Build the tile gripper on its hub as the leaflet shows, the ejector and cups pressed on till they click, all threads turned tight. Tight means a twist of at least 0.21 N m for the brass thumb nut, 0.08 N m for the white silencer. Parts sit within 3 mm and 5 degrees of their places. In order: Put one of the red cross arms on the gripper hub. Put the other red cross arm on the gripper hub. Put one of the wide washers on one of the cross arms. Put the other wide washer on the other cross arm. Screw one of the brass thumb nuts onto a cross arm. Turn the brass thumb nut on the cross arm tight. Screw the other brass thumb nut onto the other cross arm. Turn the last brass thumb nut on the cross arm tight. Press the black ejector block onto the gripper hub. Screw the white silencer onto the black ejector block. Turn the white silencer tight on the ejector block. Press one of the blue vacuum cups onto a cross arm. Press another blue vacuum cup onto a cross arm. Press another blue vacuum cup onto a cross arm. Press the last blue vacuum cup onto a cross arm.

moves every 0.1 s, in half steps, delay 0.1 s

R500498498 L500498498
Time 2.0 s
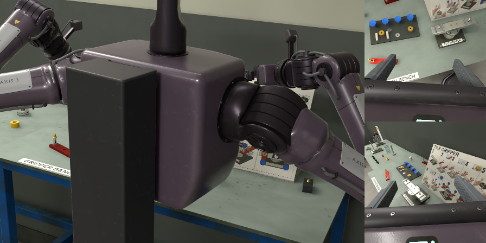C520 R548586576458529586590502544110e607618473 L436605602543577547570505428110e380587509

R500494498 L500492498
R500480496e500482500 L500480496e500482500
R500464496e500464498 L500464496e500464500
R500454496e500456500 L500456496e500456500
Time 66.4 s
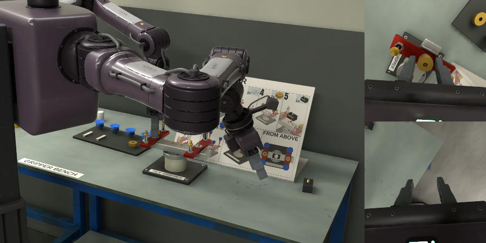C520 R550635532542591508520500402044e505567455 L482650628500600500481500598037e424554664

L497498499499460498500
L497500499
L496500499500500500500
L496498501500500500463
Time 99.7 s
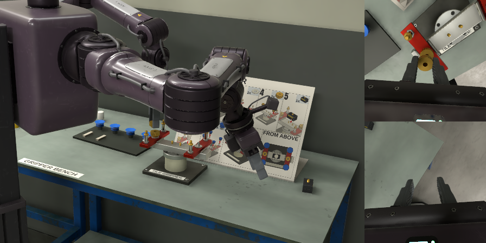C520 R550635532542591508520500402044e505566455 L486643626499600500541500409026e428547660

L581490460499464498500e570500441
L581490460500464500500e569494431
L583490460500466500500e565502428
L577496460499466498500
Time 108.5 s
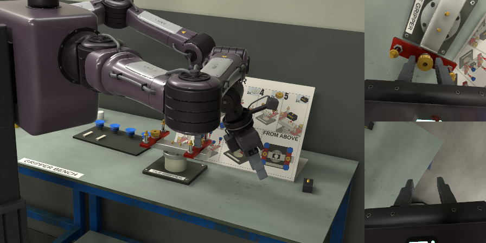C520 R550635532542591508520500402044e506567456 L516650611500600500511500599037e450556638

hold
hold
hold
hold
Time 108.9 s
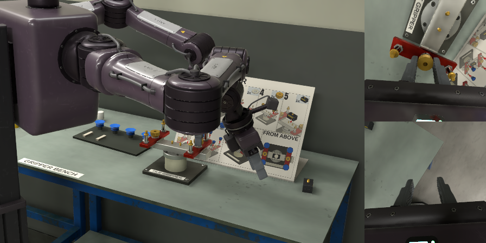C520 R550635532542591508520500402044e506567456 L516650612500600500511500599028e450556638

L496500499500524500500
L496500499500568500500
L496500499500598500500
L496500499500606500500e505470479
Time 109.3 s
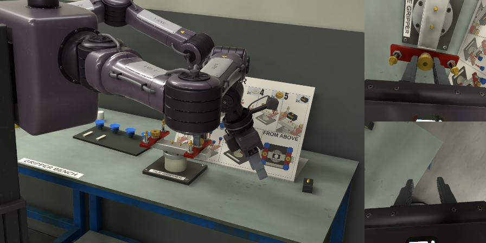C520 R550635532542591508520500402044e506567456 L516650612500600500552500585028e450553637

L496500499500606500500
L496500499500606500500
L496500499500606500500
L496500499500606500500e507488483
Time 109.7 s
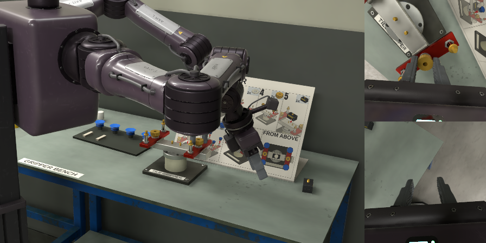C520 R550635532542591508520500402044e506567456 L516650612500600500598500521028e451547634

L496500499500606500500e505498490
L496500499500606500500e504504494
L496500499500606500500e504504494
L496500499500606500500e505506496
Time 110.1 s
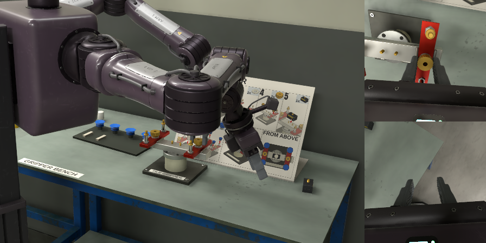C520 R550635532542591508520500402044e506567456 L516650612500600500583500444028e451546633

L496500499500606500500e505508496
L496500499500606500500e504504494
L496500499500606500500e504504494
L496500499500606500500e504504494
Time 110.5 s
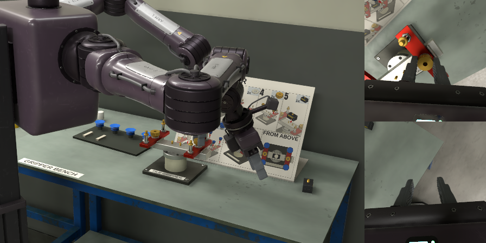C520 R550635532542591508520500402044e506567456 L516650612500600500517500401028e451546633

L496500499500606500500e504500492
L496500499501606502500e504506494
L496500499500606500500e505508496
L496500499500606500500e503506497
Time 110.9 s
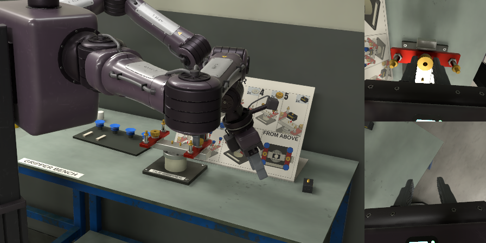C520 R550635532542591508520500402044e506567456 L516650612500600500440500420028e451546633

L496500499500606500500e504504494
L496500499500606500500e504502494
L496500499500606500500e504502494
L496500499500606500500
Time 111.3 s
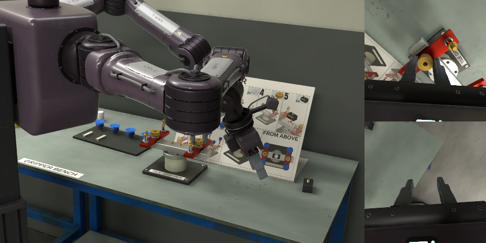C520 R550635532542591508520500402044e506566456 L516650612500600500401500488028e451545633

L496500499500606500500
L496500499501606502500
L496500499501582502500
L496500499500540500500
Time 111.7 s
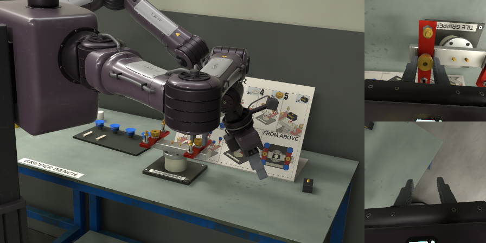C520 R550635532542591508520500402044e506566456 L516650612500600500418500557028e451540628

hold
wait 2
L496500499500500500510
L496500499500500500509
hold
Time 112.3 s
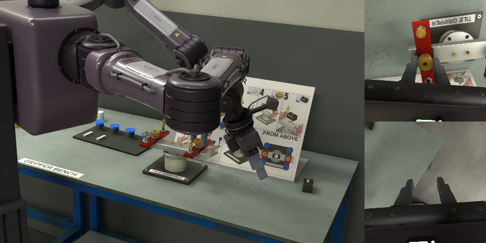C520 R550635532542591508520500402044e506566456 L516650612500600500421500562028e451540628

hold
hold
L499496503500498500500
L499498503500474500500
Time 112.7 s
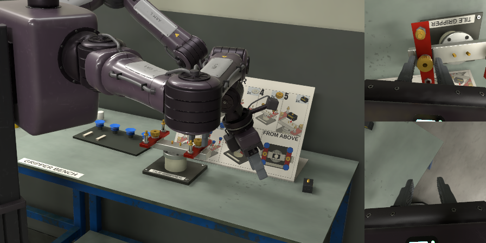C520 R550635532542591508520500402044e506566456 L515650611500600500421500562037e451540628

L496498501500432500500
L496498501500404500500
L498498501500396500500
L497500499500396500500
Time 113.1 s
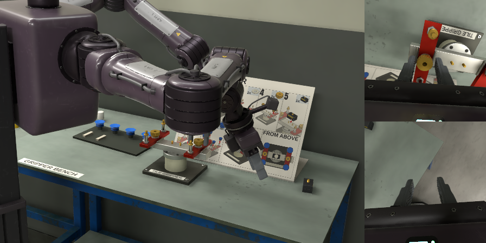C520 R550635532542591508520500402044e506566456 L515650612499600500401499513037e451545632

L496500499502396499500
L496498501502396499500
L498498501499396498500
L497498499499396498500
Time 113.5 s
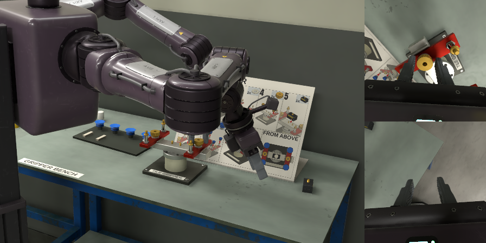C520 R550635532542591508520500402044e506566456 L516650612500600500421500438037e451551636

L496498501502394499500
L496498499500394500500
L496500499500396500500e504518499
L498500501500396500500e506504492
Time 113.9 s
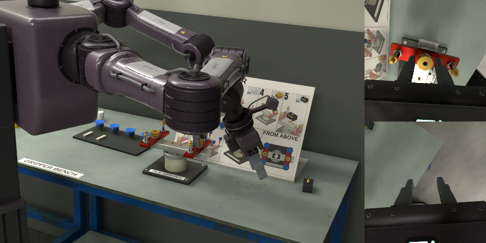C520 R550635532542591508520500402044e506567456 L515650611500600500490500400037e450557638

L497498499502396499500e502500495
L496498499502396499500e502500495
L496498501500396500500e502498495
L498498501499396498500e504502494
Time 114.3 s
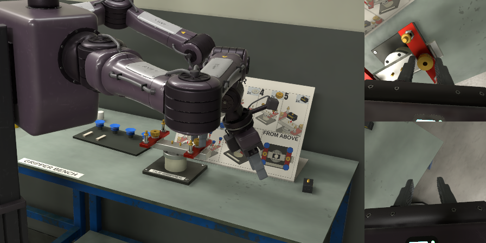C520 R550635532542591508519500402044e506567456 L515650612500600501564501423037e450556638

L497498499500394500500e501502497
L496500499500396500500e504506494
L496498501500396500500e504504494
L496498501500394500500e502498495
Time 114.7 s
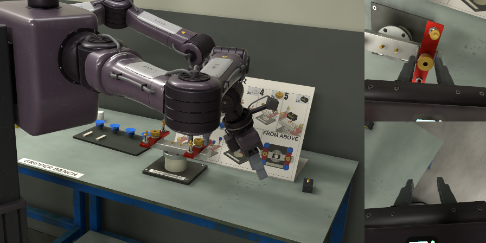C520 R550635532542591508520500402044e506567456 L516650611500600500600500492037e451557638

L496498501502394499500e502500495
L497500499502396499500e504506494
L497500499500396500500e504504494
L496498499499396498500e501498497
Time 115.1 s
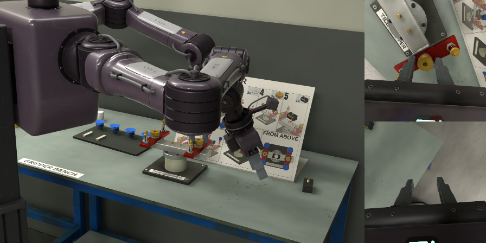C520 R550634532542591508520500402044e506566456 L516650612500600501575500566037e451557638

L496498499499396498500e501500497
L496498501500418500500
L496498501500460500500
hold
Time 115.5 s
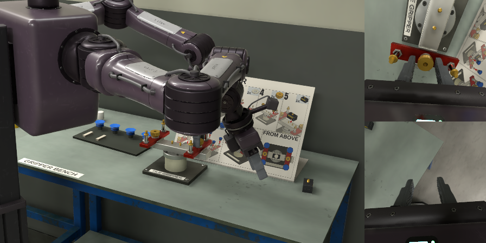C520 R550635532542591508520500402044e506567456 L516650612500600500519500598037e450557639

hold
L497498499500502500463
hold
hold
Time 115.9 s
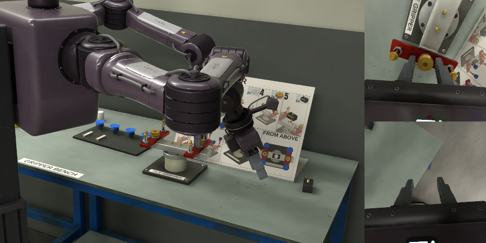C520 R550635532542591508520500402044e506567456 L516650611500600500518500598037e450557638

L496498501
hold
hold
L496498499500524500500
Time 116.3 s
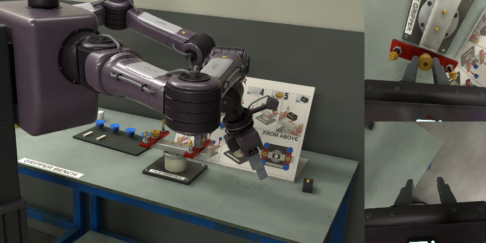C520 R550635532542591508520500402044e506567456 L516650612500600500518500598026e450557638

L496498499500566500500
L496498499500596500500e503474486
L496498499500606500500
L496498499500606500500
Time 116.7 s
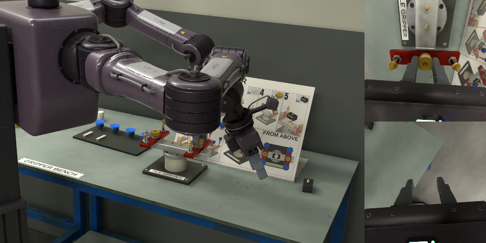C520 R550635532542591508520500402044e506567456 L516650612500600500566500575026e451552637

L496498499500606500500e505472479
L496498499500606500500
L496498499501606502500
L496498499501606502500e505494485
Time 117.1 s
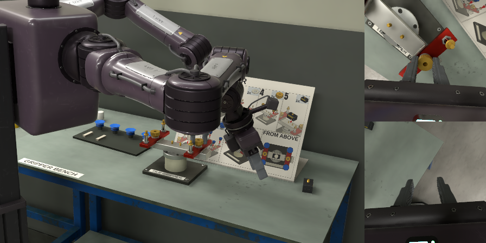C520 R550635532542591508520500402044e506567456 L516650612500600500600500505026e451546633

L496498499500606500500e504504494
L496498499498606501500e503504497
L496498499499606503500e503506497
L496498499501606502500e505510496
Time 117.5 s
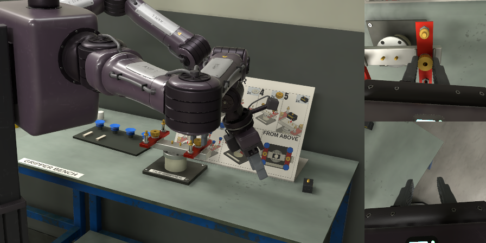C520 R550635532542591508520500402044e506567456 L516650612500600500572500431026e451546633

L496498499500606500500e504504494
L496498499500606500500e504498492
L496498499501606502500e504502492
L496498499501606502500e504506494
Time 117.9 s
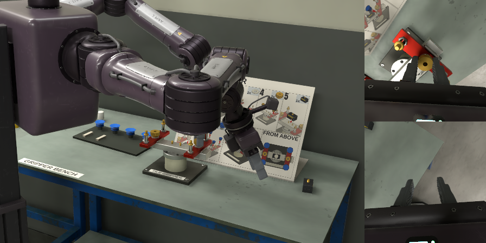C520 R550635532542591508520500402044e506567456 L516650612500600500500500400026e451546633

L496498499500606500500e503504497
L496498499500606500500e504502494
L496498499500606500500e506502492
L496498499500606500500e504504494
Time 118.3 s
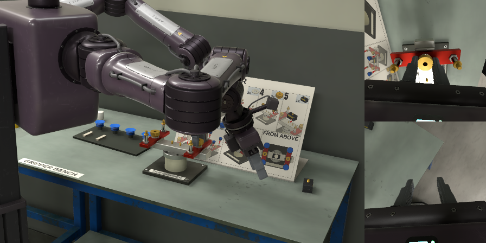C520 R550635532542591508520500402044e506567456 L516650612500600500428500431026e451546633

L496498499500606500500e505508496
L496498499500606500500
L496498499500606500500
L496498499501606502500
